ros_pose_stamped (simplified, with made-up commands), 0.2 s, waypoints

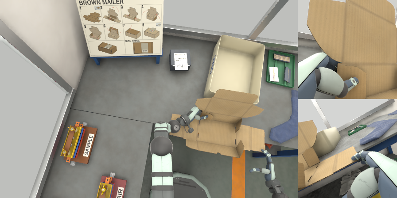R 415 -252 823, 50 84 -21, 86 -51 1, 81, tips 13 -32 89, 16 100 96, 2 107 93, -11 111 88. L 598 34 864, 6 -93 -35, -96 4 -28, 1, tips 17 -33 102, 18 -49 104, 3 -43 101, -10 -41 100. Base. Camera 304 302 1827, 32 6 -94, 17 -98 0
right_pose: {position: {x: 0.4148, y: -0.2516, z: 0.8232}, orientation: {x: -0.675, y: -0.388, z: -0.546, w: 0.310}}
right_gripper: {position: 0.0806}
right_thumb: {thumb_x: 0.0127, thumb_y: -0.0315, thumb_z: 0.0892}
right_index: {index_x: 0.0157, index_y: 0.0999, index_z: 0.0957}
right_middle: {middle_x: 0.0023, middle_y: 0.1073, middle_z: 0.0933}
right_ring: {ring_x: -0.0105, ring_y: 0.1109, ring_z: 0.0878}
left_pose: {position: {x: 0.5984, y: 0.0338, z: 0.8643}, orientation: {x: 0.510, y: -0.645, z: 0.468, w: 0.322}}
left_gripper: {position: 0.0006}
left_thumb: {thumb_x: 0.0168, thumb_y: -0.0329, thumb_z: 0.1020}
left_index: {index_x: 0.0179, index_y: -0.0494, index_z: 0.1045}
left_middle: {middle_x: 0.0033, middle_y: -0.0428, middle_z: 0.1012}
left_ring: {ring_x: -0.0096, ring_y: -0.0413, ring_z: 0.1000}
base: {forward: 0.0000, left: 0.0000, turn_left: 0.000}

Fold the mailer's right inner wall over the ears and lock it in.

right_pose: {position: {x: 0.4100, y: -0.2642, z: 0.8200}, orientation: {x: -0.685, y: -0.381, z: -0.541, w: 0.305}}
right_thumb: {thumb_x: 0.0127, thumb_y: -0.0317, thumb_z: 0.0891}
right_index: {index_x: -0.0038, index_y: 0.1082, index_z: 0.0853}
right_middle: {middle_x: 0.0099, middle_y: 0.1133, middle_z: 0.0885}
right_ring: {ring_x: -0.0104, ring_y: 0.1109, ring_z: 0.0872}
left_pose: {position: {x: 0.6001, y: 0.0390, z: 0.8625}, orientation: {x: 0.513, y: -0.646, z: 0.469, w: 0.316}}
left_gripper: {position: 0.0000}
left_thumb: {thumb_x: 0.0077, thumb_y: -0.0535, thumb_z: 0.0908}
left_index: {index_x: 0.0162, index_y: -0.0275, index_z: 0.0925}
left_middle: {middle_x: 0.0041, middle_y: -0.0384, middle_z: 0.0988}
left_ring: {ring_x: -0.0095, ring_y: -0.0411, ring_z: 0.0998}
